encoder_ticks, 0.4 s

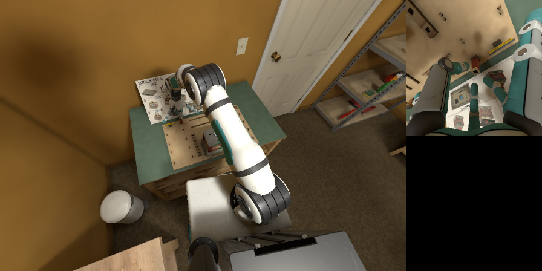R joints -20 59 73 0 48 10, 670 228 111, 0 -1 -100, 98 18 -1, 40, tips 0 -29 147, 111 -36 130, 16 22 146, -16 23 146, -112 -37 129. Torso joints 830. Base. Camera 11 178 920, 50 -8 -86, -16 -99 0
1815,2718,2879,2043,2597,2167,40,0,-29,147,111,-36,130,16,22,146,-16,23,146,-112,-37,129,830,0,0,2048

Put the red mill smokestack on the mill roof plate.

1814,2728,2871,2045,2591,2167,40,0,-28,146,113,-37,129,16,22,146,-17,23,146,-112,-36,130,830,0,0,2048
